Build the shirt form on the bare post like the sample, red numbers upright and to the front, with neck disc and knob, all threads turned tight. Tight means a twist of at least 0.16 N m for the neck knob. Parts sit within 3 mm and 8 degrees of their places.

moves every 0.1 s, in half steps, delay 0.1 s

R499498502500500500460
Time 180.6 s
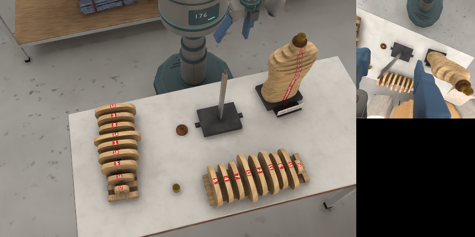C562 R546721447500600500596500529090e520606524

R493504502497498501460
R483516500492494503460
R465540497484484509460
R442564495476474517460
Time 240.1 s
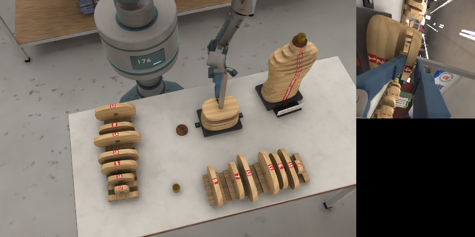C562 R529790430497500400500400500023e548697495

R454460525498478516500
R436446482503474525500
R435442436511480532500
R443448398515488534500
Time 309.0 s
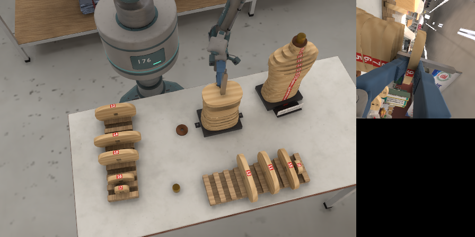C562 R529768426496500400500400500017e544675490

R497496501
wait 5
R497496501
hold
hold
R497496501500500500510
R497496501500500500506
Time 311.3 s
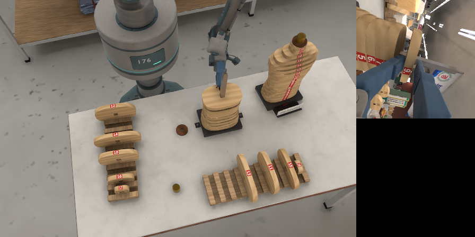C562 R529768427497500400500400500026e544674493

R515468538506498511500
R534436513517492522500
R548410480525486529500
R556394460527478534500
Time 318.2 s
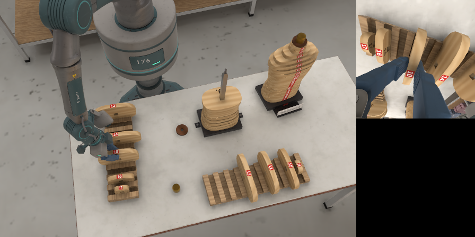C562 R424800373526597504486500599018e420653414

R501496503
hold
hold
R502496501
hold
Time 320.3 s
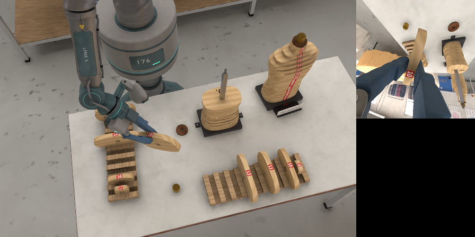C562 R474747367568569475542491590017e438622435

R625412504504536450500
R624410507504536450500
R622410513504534450500
R621412519505534448500
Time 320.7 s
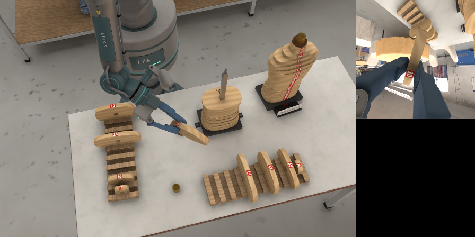C562 R499730368579545458558471576017e449616441

R620412523503534448500
R617414531503536449500
R614414538503536448500
R610420549506536446500
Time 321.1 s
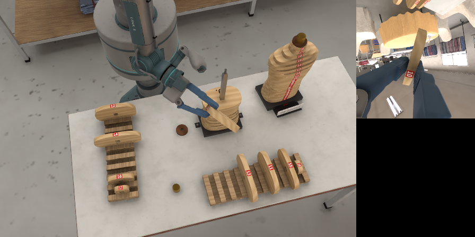C562 R524712373577518439560447560017e465613450

R602428559507538445500
R584442571509542443500
R564460583512544442500
R536484594515546444500
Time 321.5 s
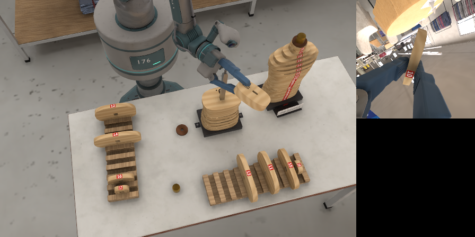C562 R544699385558495419548422539017e486613464

R509510602519548445500
R479534608521548446500
R453558608520546450500
R435572601519544458500
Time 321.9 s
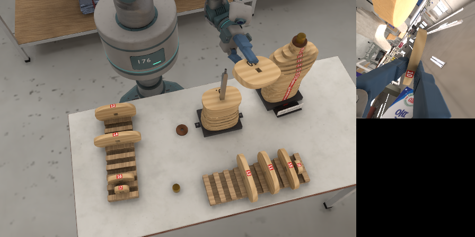C562 R545702407525492404522404514017e505618481

R427578589516540465500
R434570571512532475500
R450552547506522485500
R469530524503512493500
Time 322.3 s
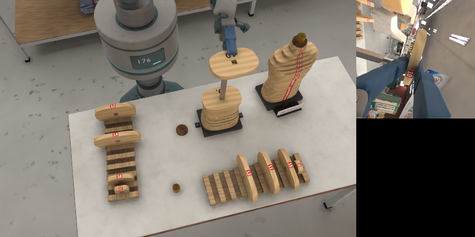C562 R532717424500499400502400501017e516626492

R486512509
hold
hold
hold
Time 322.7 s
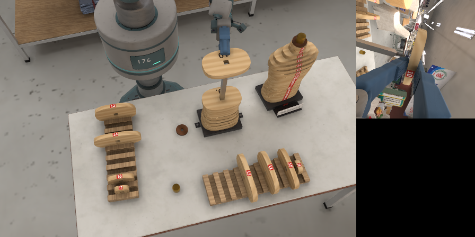C562 R529720426497500400500400500017e517627493

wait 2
R496498500
hold
R496498500
hold
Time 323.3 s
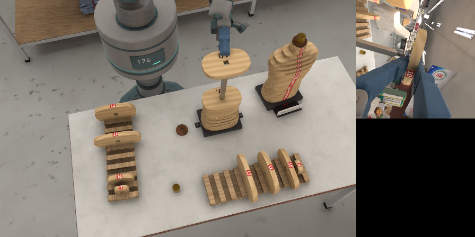C562 R529721426497500400500400500017e517627493

hold
R497498501500502500500
R497500501
R499504502
R500510500498502499500
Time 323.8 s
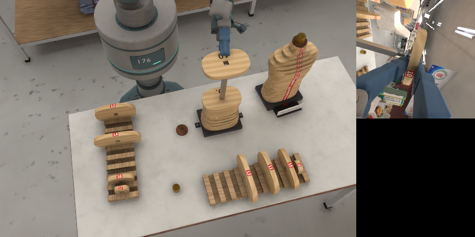C562 R529721426496500400500400500017e518628493

R500516500
R498522499
R497526501
R497530503
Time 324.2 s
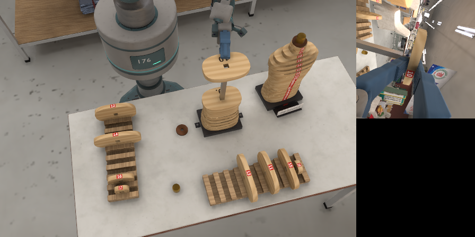C562 R530726425495499400500400501017e523633492

R497534503
R497542501
R498560499
R497580501
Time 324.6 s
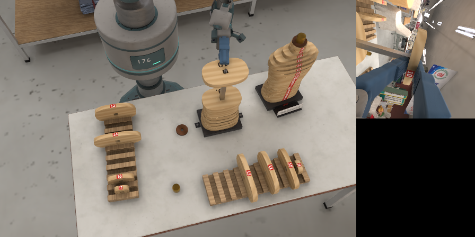C562 R530736425495499400500400501017e530642491

R497594501
R497596501
R496586500
R495570502
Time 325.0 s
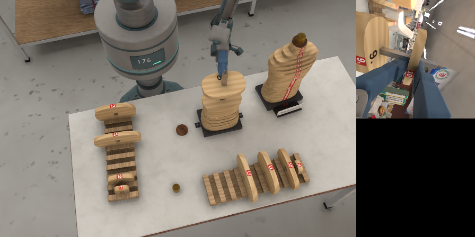C562 R530756426494499400500400501017e540662490

R496548500
R497528501
R497510501
R497502501
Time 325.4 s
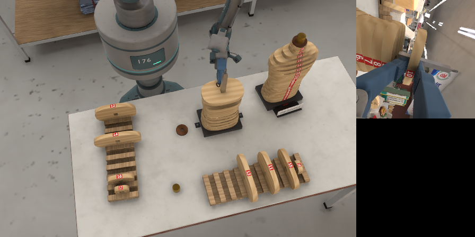C562 R529763426495499400500400501017e543670490

hold
hold
R497496501500500500510
R497496501500500500506
hold
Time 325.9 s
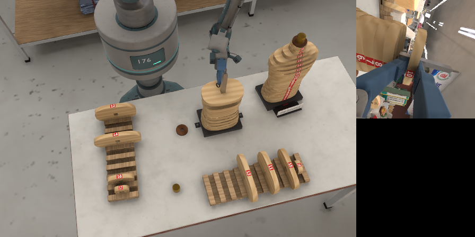C562 R529763426495500400500400500027e543670490

hold
hold
hold
hold
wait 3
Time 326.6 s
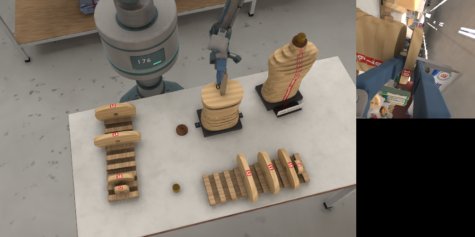C562 R529764425495500400500400500026e543670490

hold
R498496510
R499494523
R503494542501498503500
R511492556506496507500
R531486553518486515500
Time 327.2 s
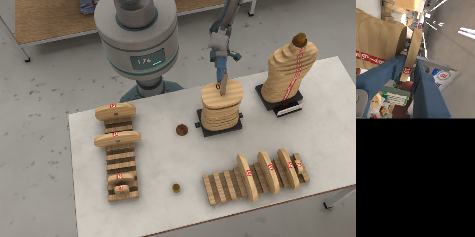C562 R530764431496501400501400499024e543669498

R554482538531476525500
R574482508543468532500
R588484483550462537500
R595488453552456537500
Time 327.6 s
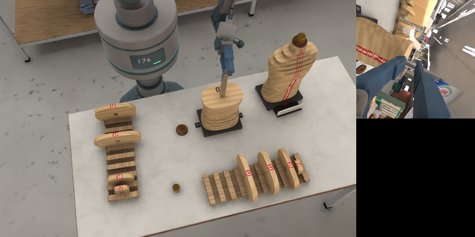C562 R543760436511525404522405478023e533647498

R595496432551450535500
R589504408546446531500
R580510394540442529500
R568518385534440528500
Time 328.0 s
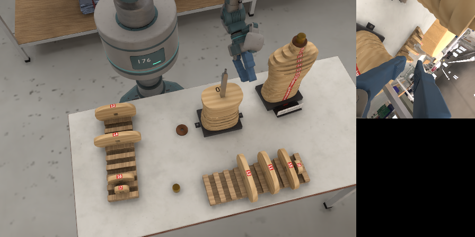C562 R563761421531559426554425463023e516630474

R555526380530440529500
R542534377524440531500
R530538374521440534500
R518544376516442536500
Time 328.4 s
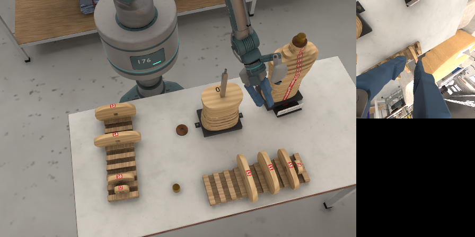C562 R574767396541579455582446480023e508635452

R510546380513448539500
R504548386507456542500
R498546394502464544500
R487546407499472540500
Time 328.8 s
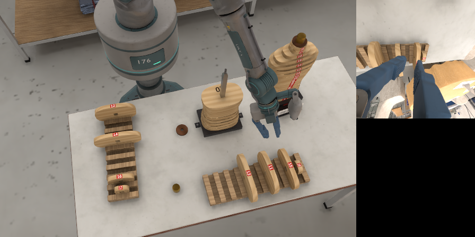C562 R576777371527593474596474508023e510654436

R486540420496478537500
R486530443495488528500
R490518466495494517500
R494506487
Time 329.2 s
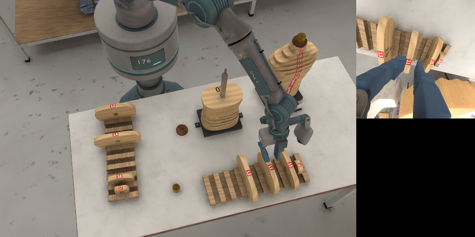C562 R573785356507597476598498521023e514670430

R497500497497500501500
hold
hold
hold
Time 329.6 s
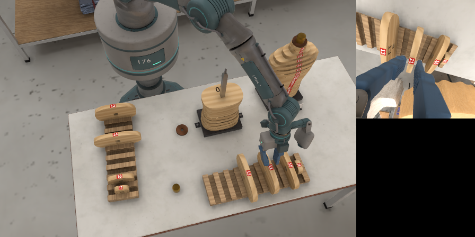C562 R573785355506597475598500521023e514671430

hold
R497496503
hold
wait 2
R499500502
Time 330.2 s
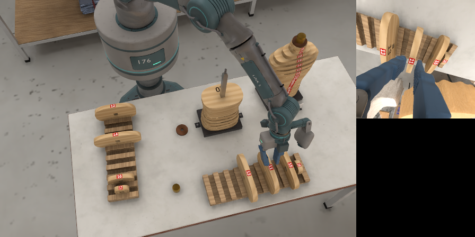C562 R573785355506597475598500521023e514671430

R499502504500498500500
R499510504
R497516501500498500500
R498524499
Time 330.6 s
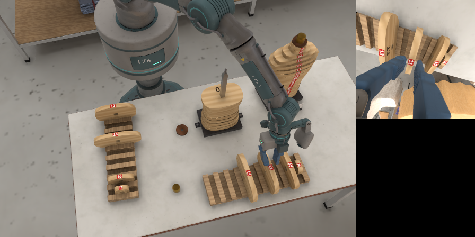C562 R573788355506597475597500522023e515673430

R499530497
R499534497
R499534497
R498526499
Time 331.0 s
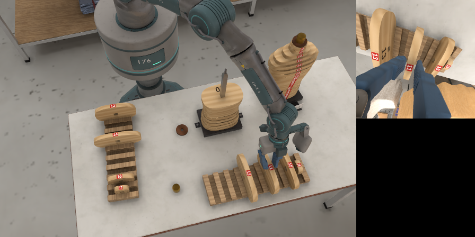C562 R574795355506597475597500522023e515679429

R498518499
hold
hold
hold
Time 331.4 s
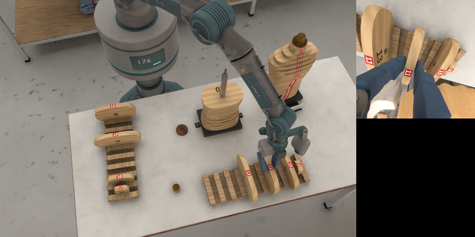C562 R574798354506597475597500522023e516682428

hold
R496498500500500500477
hold
R493496502
hold
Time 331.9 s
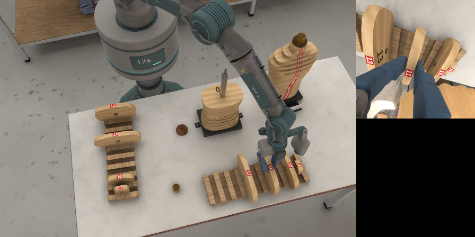C562 R573798354506597475597500522018e516681428

R495496502
R496496500
hold
R497494501
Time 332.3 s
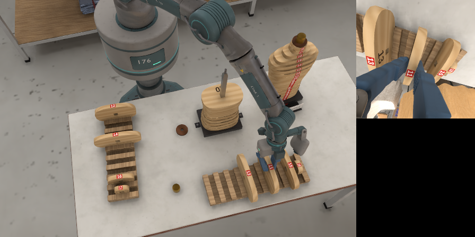C562 R573798354506597475597500522017e515681428

R497482501
R497464501
R497434501
R497412503
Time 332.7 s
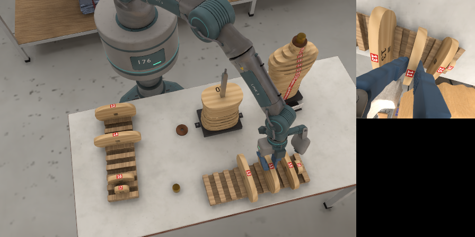C562 R573792354506597475597500523017e515676429

R499396504499500497500
R498394506500500496500
R496400511500504489500
R494408521499508480500
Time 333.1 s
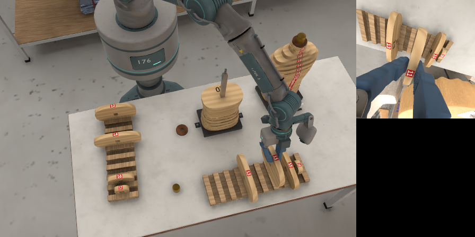C562 R573771355509596474598496522017e511660432

R493416536495514468500
R490420548493520458500
R484422558489528451500
R479420565486534447500
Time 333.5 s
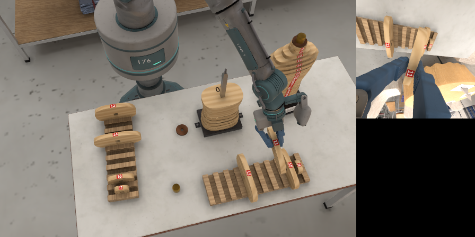C562 R571755364532588466595469509017e501637441

R476424568484536453500
R473430564484538459500
R472434566483538461500
R460424581476546456500
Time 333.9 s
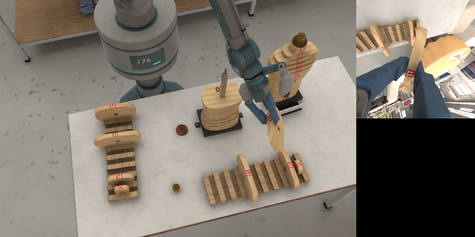C562 R567741378546570445580440491017e494622455

R450412601471554454500
R436412615466560455500
R428420618464560456500
R419434619462560455500
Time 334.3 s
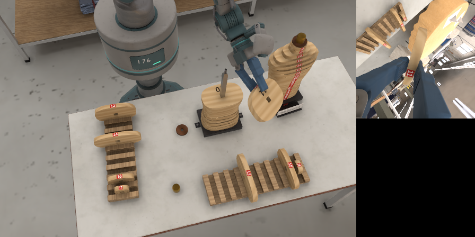C562 R555724401536539416549415481017e494613475

R411446618460558454500
R404472609461556452500
R405496594464552454500
R426512563471540463500
